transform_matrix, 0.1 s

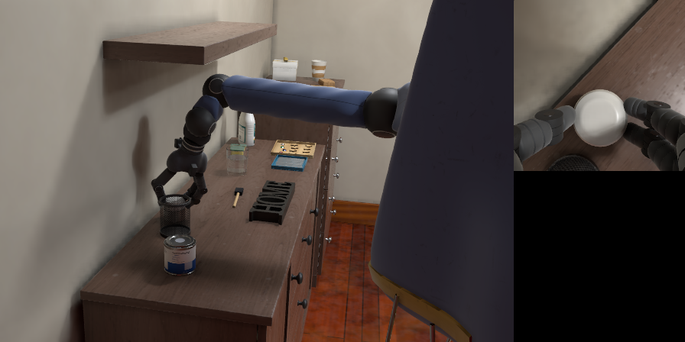R 1021 57 61, 39 9 -92, -8 -99 -13, 50, tips 0 -37 176, 15 35 177, -15 37 177. Camera -324 714 628, 78 -54 -31, -56 -83 4
matrix: 0.917 -0.080 0.391 1.021 -0.124 -0.988 0.088 0.057 0.380 -0.130 -0.916 0.061; gripper: 0.050; thumb: 0.000 -0.037 0.176; index: 0.015 0.035 0.177; middle: -0.015 0.037 0.177

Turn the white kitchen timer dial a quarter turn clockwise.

matrix: 0.894 -0.217 0.391 1.021 -0.251 -0.967 0.036 0.057 0.371 -0.130 -0.920 0.050; gripper: 0.036; thumb: 0.000 -0.016 0.170; index: 0.015 0.019 0.174; middle: -0.015 0.020 0.174
